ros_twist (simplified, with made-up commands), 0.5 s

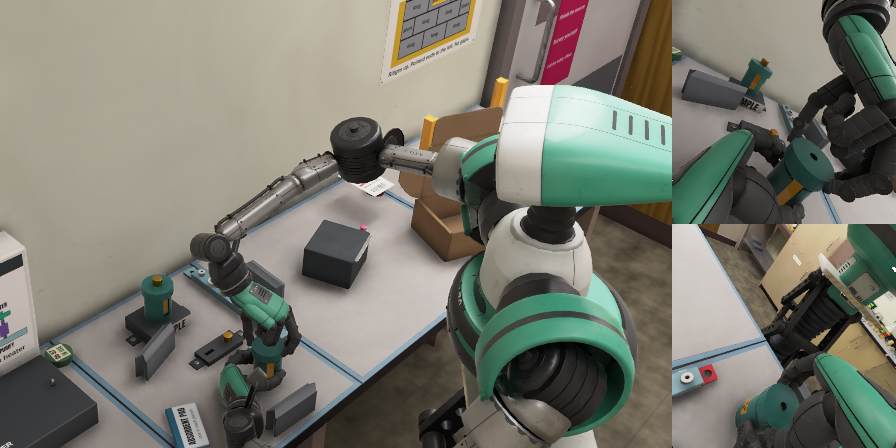R 390 -154 92, -3 7 -100, -98 20 4, 48, tips 15 15 124, 24 78 125, 5 78 125, -10 43 56, -22 42 51. L 392 -150 39, -54 -78 -30, -82 57 0, 46, tips 15 -15 124, 24 -76 125, 6 -77 125, -10 -43 56, -22 -42 51. Base. Camera 345 1024 1220, -3 -81 -58, -100 -3 9

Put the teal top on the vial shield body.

right_twist: {linear: {x: -0.001, y: -0.002, z: -0.018}, angular: {x: 0.02, y: -0.01, z: 0.02}}
right_gripper: {position: 0.033}
right_thumb: {thumb_x: 0.000, thumb_y: 0.000, thumb_z: 0.000}
right_index: {index_x: 0.000, index_y: 0.000, index_z: 0.000}
right_middle: {middle_x: 0.000, middle_y: 0.000, middle_z: 0.000}
right_ring: {ring_x: 0.000, ring_y: 0.000, ring_z: 0.000}
right_little: {little_x: 0.000, little_y: 0.000, little_z: 0.000}
left_twist: {linear: {x: 0.000, y: 0.000, z: 0.000}, angular: {x: 0.00, y: 0.00, z: 0.00}}
left_gripper: {position: 0.032}
left_thumb: {thumb_x: 0.003, thumb_y: 0.000, thumb_z: 0.001}
left_index: {index_x: 0.000, index_y: 0.000, index_z: 0.000}
left_middle: {middle_x: 0.000, middle_y: 0.003, middle_z: -0.002}
left_ring: {ring_x: 0.000, ring_y: 0.000, ring_z: 0.000}
left_little: {little_x: 0.000, little_y: 0.000, little_z: 0.000}
cmd_vel: {linear: {x: 0.000, y: 0.000}, angular: {z: 0.000}}
